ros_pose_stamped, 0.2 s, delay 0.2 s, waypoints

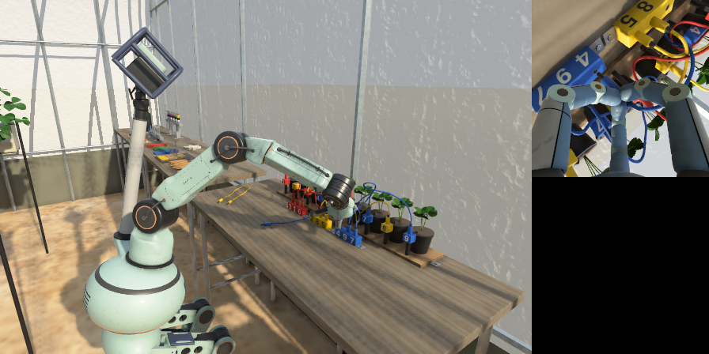R 550 -317 84, 58 49 -65, 54 38 76, 1, tips 0 -7 131, 9 2 134, -8 2 134. Base. Camera -234 -1079 561, 50 81 -30, 85 -52 -1
pose: {position: {x: 0.5501, y: -0.3169, z: 0.0840}, orientation: {x: 0.407, y: 0.813, z: 0.383, w: 0.164}}
gripper: {position: 0.0005}
thumb: {thumb_x: 0.0000, thumb_y: -0.0072, thumb_z: 0.1307}
index: {index_x: 0.0087, index_y: 0.0017, index_z: 0.1343}
middle: {middle_x: -0.0083, middle_y: 0.0023, middle_z: 0.1343}
base: {forward: 0.0000, left: 0.0000, turn_left: 0.000}

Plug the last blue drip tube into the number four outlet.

pose: {position: {x: 0.5546, y: -0.3174, z: 0.0759}, orientation: {x: 0.407, y: 0.812, z: 0.385, w: 0.163}}
gripper: {position: 0.0077}
thumb: {thumb_x: 0.0000, thumb_y: 0.0040, thumb_z: 0.1224}
index: {index_x: -0.0132, index_y: -0.0082, index_z: 0.1141}
middle: {middle_x: 0.0136, middle_y: -0.0076, middle_z: 0.1141}
base: {forward: 0.0001, left: 0.0005, turn_left: 0.000}
